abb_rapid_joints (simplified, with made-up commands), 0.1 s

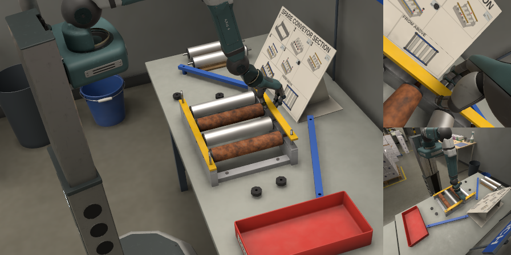R joints 12 77 92 -26 0, 610 -96 111, 0 0 -100, 98 -20 0, 19, tips 15 29 124, 24 63 126, 7 64 125. Torso joints 936. Base. Camera -205 -1425 1220, 28 75 -60, 89 -44 -12
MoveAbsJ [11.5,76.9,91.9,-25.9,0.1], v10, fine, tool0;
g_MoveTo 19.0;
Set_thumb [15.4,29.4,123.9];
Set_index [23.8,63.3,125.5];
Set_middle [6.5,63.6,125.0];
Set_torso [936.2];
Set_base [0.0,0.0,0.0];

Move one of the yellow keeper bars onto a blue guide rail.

MoveAbsJ [11.6,76.4,92.5,-26.0,0.1], v30, fine, tool0;
g_MoveTo 4.4;
Set_thumb [17.3,43.4,119.9];
Set_index [22.7,55.4,123.3];
Set_middle [6.1,56.8,122.2];
Set_base [0.1,0.0,0.0];
